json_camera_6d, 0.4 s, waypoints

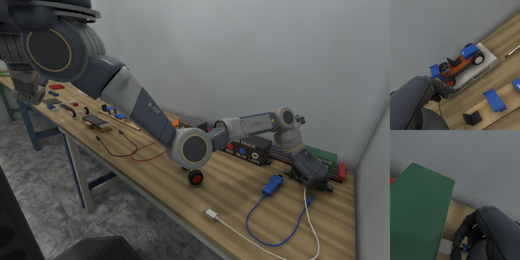R 361 175 582, 12 84 53, 66 33 -67, 0, tips 15 37 107, 20 53 108, 6 45 63, -10 43 56, -22 42 51. L -609 -271 1085, -4 91 41, -62 29 -72, 96, tips 15 12 123, 21 -106 124, 4 -106 125, -13 -107 122, -28 -104 102. Base. Camera 414, 4 -91 -41
{"right": {"position": [0.361, 0.175, 0.582], "rotation": [0.741, -0.430, 0.516, 0.662, 0.335, -0.671], "gripper": 0.000, "thumb": [0.015, 0.037, 0.107], "index": [0.020, 0.053, 0.108], "middle": [0.006, 0.045, 0.063], "ring": [-0.010, 0.043, 0.056], "little": [-0.022, 0.042, 0.051]}, "left": {"position": [-0.609, -0.271, 1.085], "rotation": [0.780, 0.281, -0.559, -0.625, 0.295, -0.723], "gripper": 0.096, "thumb": [0.015, 0.012, 0.123], "index": [0.021, -0.106, 0.124], "middle": [0.004, -0.106, 0.125], "ring": [-0.013, -0.107, 0.122], "little": [-0.028, -0.104, 0.102]}, "base": [0.000, 0.000, 0.000]}

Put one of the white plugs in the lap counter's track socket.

{"right": {"position": [0.367, 0.168, 0.592], "rotation": [0.770, -0.421, 0.480, 0.625, 0.343, -0.701], "gripper": 0.000, "thumb": [0.019, 0.049, 0.100], "index": [0.021, 0.042, 0.102], "middle": [0.006, 0.045, 0.063], "ring": [-0.010, 0.043, 0.056], "little": [-0.022, 0.042, 0.051]}, "left": {"position": [-0.609, -0.271, 1.085], "rotation": [0.780, 0.281, -0.559, -0.625, 0.294, -0.723], "gripper": 0.096, "thumb": [0.015, 0.012, 0.123], "index": [0.021, -0.106, 0.124], "middle": [0.004, -0.106, 0.125], "ring": [-0.013, -0.107, 0.122], "little": [-0.028, -0.104, 0.102]}, "base": [0.000, 0.000, 0.000]}
